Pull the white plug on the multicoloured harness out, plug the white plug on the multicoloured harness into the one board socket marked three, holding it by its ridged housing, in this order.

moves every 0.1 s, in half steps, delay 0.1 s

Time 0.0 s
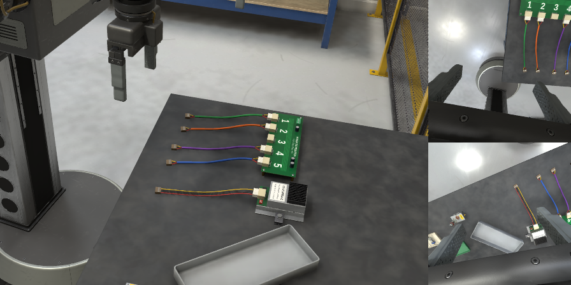C538 R475638471500600500534500594110e411562476 L530643584500600500467500406110e501570640

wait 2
R497498497
R494496489500500497500
R489494480501500494500
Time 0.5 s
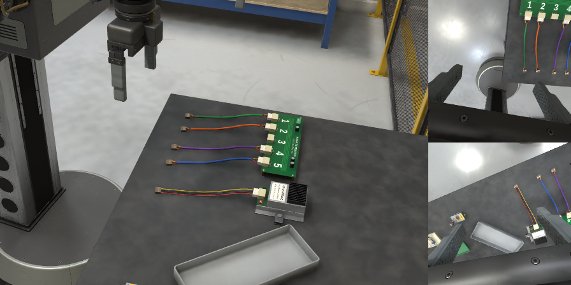C538 R475638470500600500534500594110e410562475 L530643584500600500466500406110e501570640

R485492471501500492500e466498489
R480490465502500490500e457498488
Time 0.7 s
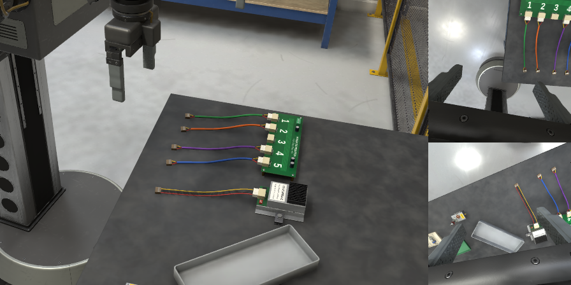C538 R474637468502600500533499594110e407562474 L530643584500600500466500406110e501570640

R475488459503500487500e447500486
R471490454504498486500e439506482
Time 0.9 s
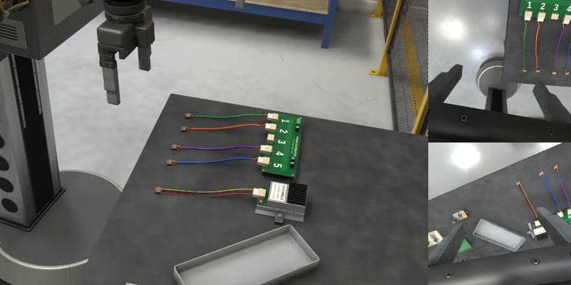C538 R472636465506600501533497594110e403562473 L530643584500600500466500406110e501570640

R466492448505498483500e430508480
R462494446505498481500e424514476
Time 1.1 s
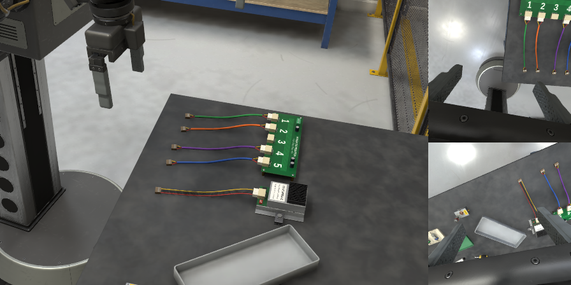C538 R469635460511599503532494594110e396563471 L530643584500600500466500406110e501570640

R458498444505498478500e417520474
R456504445508496475500e412528473
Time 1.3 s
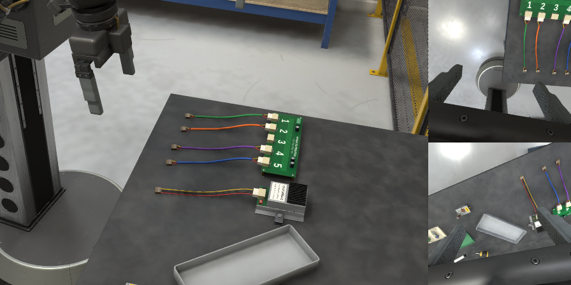C538 R465635455517598505531490594110e388565468 L530643584500600500466500406110e501570640

R456510445510494474500e411536472
R456516448509492472500e409546470
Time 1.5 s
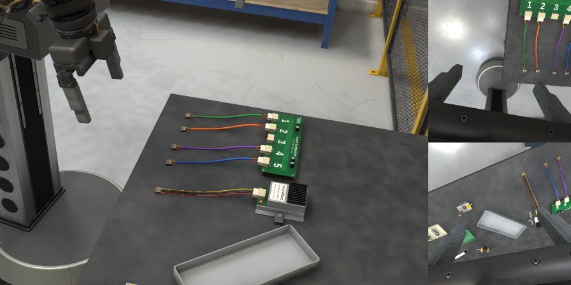C538 R461635449526596508529484594110e379568465 L530643584500600500466500406110e501570640

R460526453509490470500e409556470
R465534459509488467500e411568469
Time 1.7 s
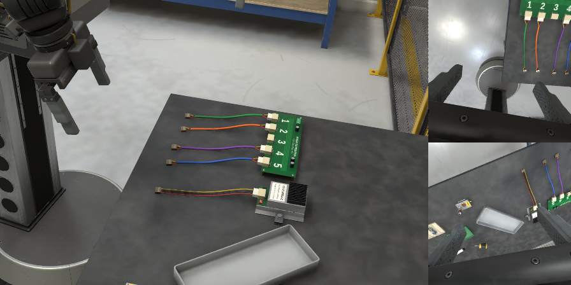C538 R457637444534593512524479595110e371573462 L530643584500600500466500406110e501570640

R471544467510486464500e418578468
R481552477511484463500e426592465
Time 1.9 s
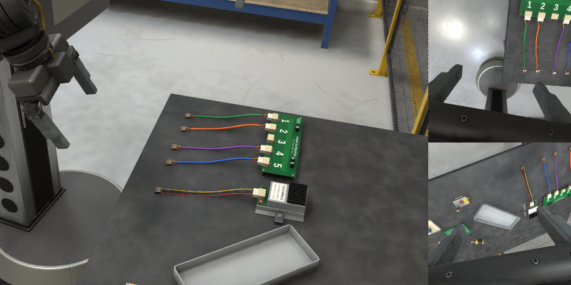C538 R453640440544588517517473595110e362580459 L530643584500600500466500406110e501570640

R492560486510480461500e437604463
R506568495510474458500
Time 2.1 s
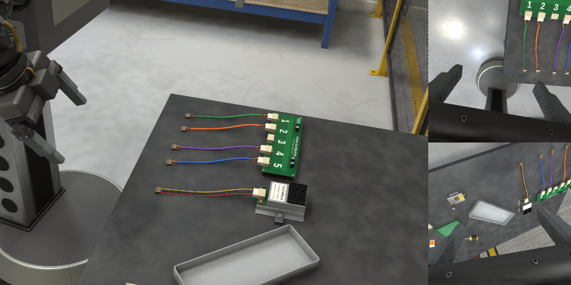C538 R452646438554581523508468594110e356590456 L530643584500600500466500406110e501570640

R519578505509468457500e475632459
R534586516508462455500e497642458
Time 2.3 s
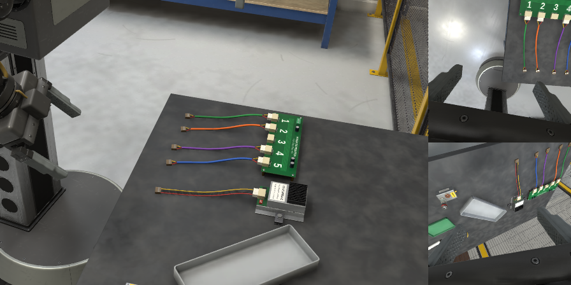C538 R452652438562572531494464593110e353603452 L530643584500600500466500406110e501570640

R551588528505458455500e527644460
R569586545502454455500e553642460
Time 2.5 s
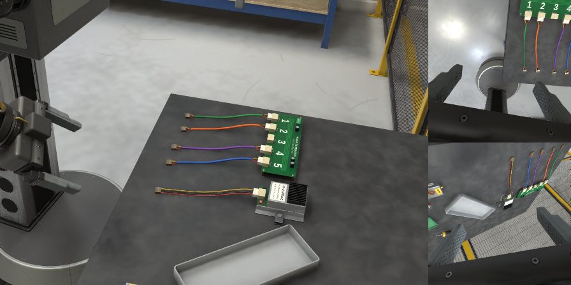C538 R456661440567561541477464590110e354617448 L530643584500600500466500406110e501570640

R584582563501450453500e576632467
R598572583496448450500e595620475
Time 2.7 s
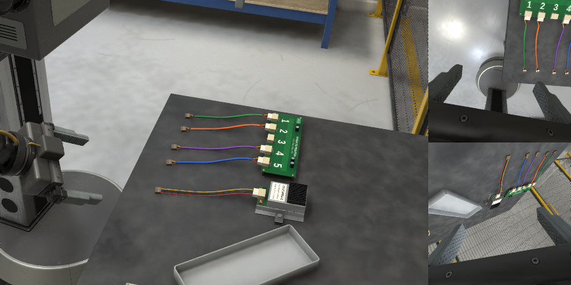C538 R463669444569550553457469585110e361630444 L530643584500600500466500406110e501570640

R606558597493446449500e616602484
R613544612489444448500e633582490
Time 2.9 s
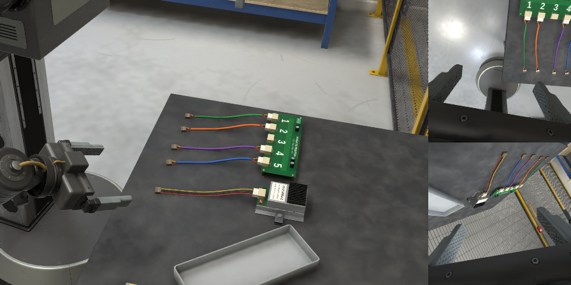C538 R472676452566539564439479576110e372641443 L530643584500600500466500406110e501570640

R618526621486444444500e648562499
R618514631483444444500e657540510
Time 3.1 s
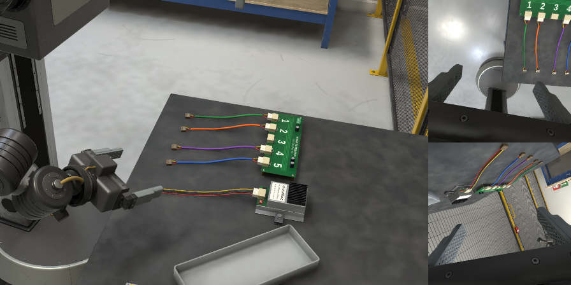C538 R483680463558531575423494563110e386647442 L530643584500600500466500406110e501570640

R612506636480446447500 L500500503
R607498637473446450500
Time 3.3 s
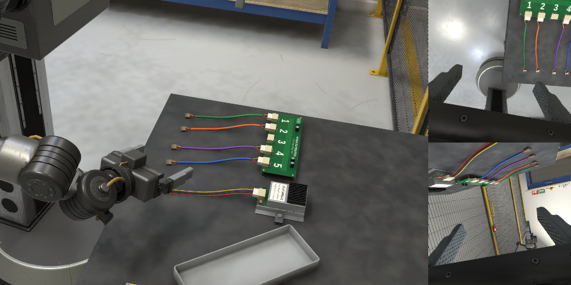C538 R495681476549525584413512547110e402650444 L530643584500600500466500406110e501570640

R596494628468450454500
R588490619462452456500
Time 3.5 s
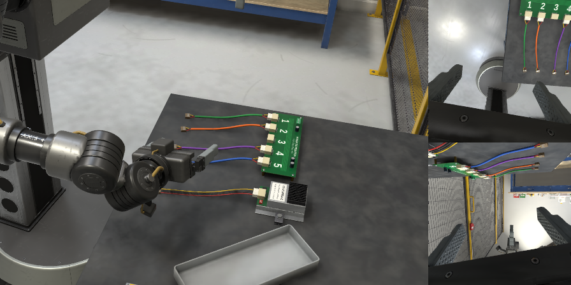C538 R505681489537525589409531529110e418647448 L530643584500600500466500406110e501570640

R579492608455452460500
R571494589447454463500
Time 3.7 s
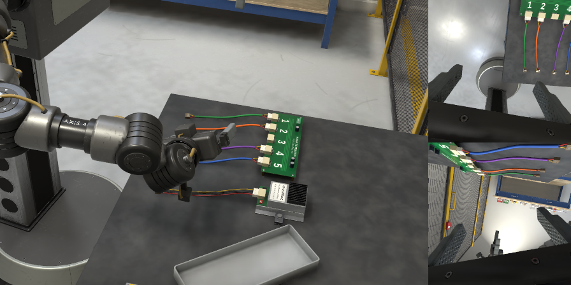C538 R513680501527532591412546509110e432641453 L530643584500600500466500406110e501570640

R561496566442456467500e620408576
R552500543438458468500e604408581
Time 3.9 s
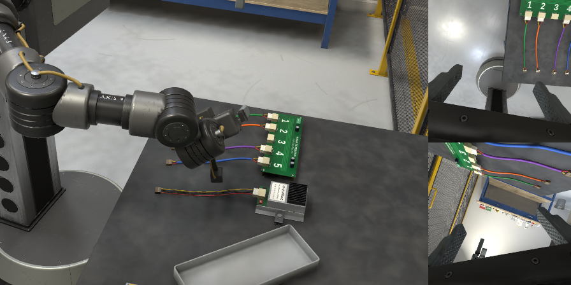C538 R520680509517545587419557487110e444632460 L530643584500600500466500406110e501570640

R543504519436460472500e588410581
R533508494435460473500e570412580
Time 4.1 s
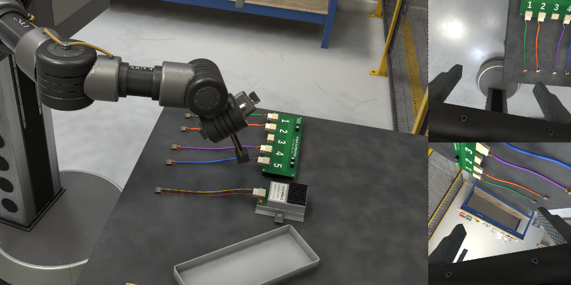C538 R525680513512561579428560464110e453623468 L530643584500600500466500406110e501570640

R526512472436462477500e556424576
R521510452439464482500e544434570
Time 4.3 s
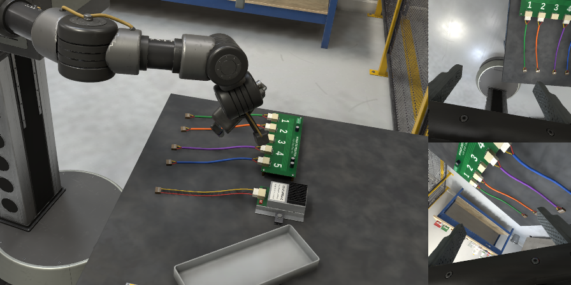C538 R528681512508575565440556443110e458616476 L530643584500600500466500406110e501570640

R515508442443468487500e536446564
R510502436446470490500e527456556
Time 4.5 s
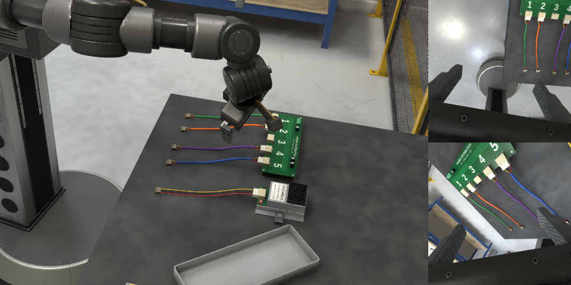C538 R530682507506587550451546426110e462610482 L530643584500600500466500406110e501570640

R506498434451472493500
R506492434455474495500
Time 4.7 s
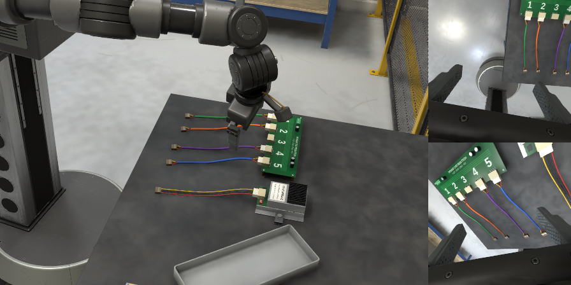C538 R531682500505594534460533415110e464606487 L530643584500600500466500406110e501570640

R502488439462478497500
R503484446468482498500
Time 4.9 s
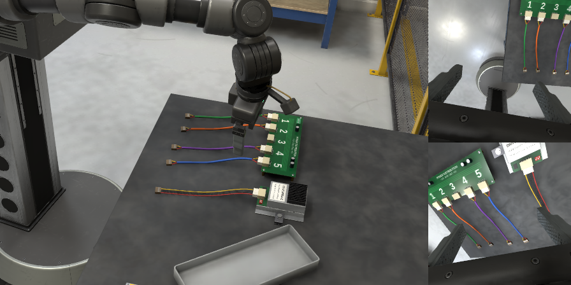C538 R531681494504598521468521408110e465603491 L530643584500600500466500406110e501570640

R502482452472484500500
R503482462476486499500e508488522
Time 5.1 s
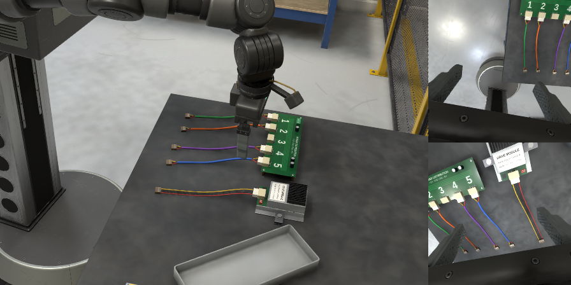C538 R532679489504599511474512404110e466601494 L530643584500600500466500406110e501570640

R500486472482490499500e507494515
R501490482487494500500
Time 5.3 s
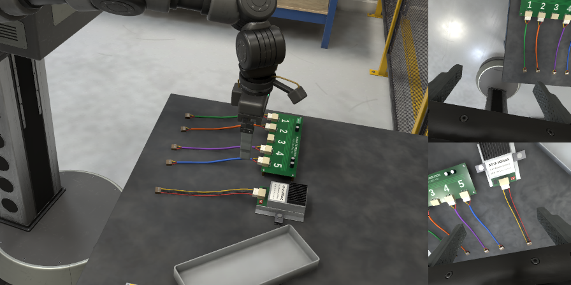C538 R532677486504600504479504402110e467600495 L530643584500600500466500406110e501570640

R500494490
hold
